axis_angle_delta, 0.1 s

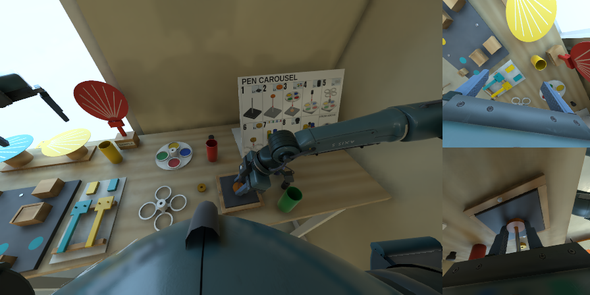R 341 -86 30, 4 41 -91, -100 8 -1, 35. L 438 436 233, 1 -1 -100, 71 -70 2, 110. Base. Head -5 47. Camera 109 -7 471, 68 -6 -73, -9 -100 0

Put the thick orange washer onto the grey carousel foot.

right position: 0.0 0.0 0.0; rotation: -0.76 -0.65 -0.02 0.1; gripper: 2.9
left position: 0.0 0.0 0.0
base: 0.0 0.0 0.0
head: 0.1 0.0
